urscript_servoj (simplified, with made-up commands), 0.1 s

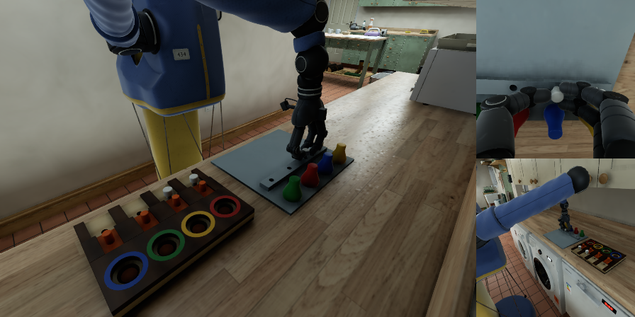R joints 112 22 -114 102 -66 13 77, 778 -10 946, 7 7 -99, -5 100 7, 10, tips 0 -18 158, 15 15 160, -15 15 160. Torso joints 631. Camera 1090 -551 1310, -63 55 -54, 65 76 1
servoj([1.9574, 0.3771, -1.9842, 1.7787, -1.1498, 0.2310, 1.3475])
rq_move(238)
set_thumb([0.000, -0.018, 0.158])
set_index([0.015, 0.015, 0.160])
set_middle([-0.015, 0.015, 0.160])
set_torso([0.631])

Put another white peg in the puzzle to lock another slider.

servoj([1.9912, 0.3858, -1.9824, 1.7899, -1.1574, 0.2592, 1.3503])
rq_move(255)
set_thumb([0.000, -0.012, 0.156])
set_index([0.015, 0.011, 0.158])
set_middle([-0.015, 0.011, 0.158])
